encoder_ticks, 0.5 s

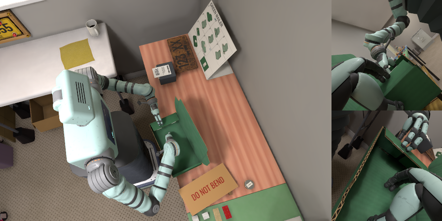R joints 23 35 -47 110 74 -76 -5, 327 -68 877, 0 -6 -100, 17 98 -6, 62, tips 12 3 104, 18 75 105, 3 78 105. L joints -1 29 -24 106 113 -64 -61, 301 66 914, 9 -61 -79, -12 78 -62, 50, tips 13 -10 104, 18 -70 105, 3 -73 106. Torso joints 366. Base. Camera 278 -418 2202, 6 39 -92, 96 -27 -5
2306,2443,1511,3296,2893,1181,1989,62,12,3,104,18,75,105,3,78,105,2033,2377,1770,3258,3335,1322,1357,50,13,-10,104,18,-70,105,3,-73,106,366,0,0,2048

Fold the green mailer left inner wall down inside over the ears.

2312,2437,1499,3274,2890,1165,1996,59,13,3,104,18,76,105,4,73,108,2070,2397,1733,3277,3241,1335,1456,43,13,-12,104,18,-67,105,3,-69,106,365,0,0,2048
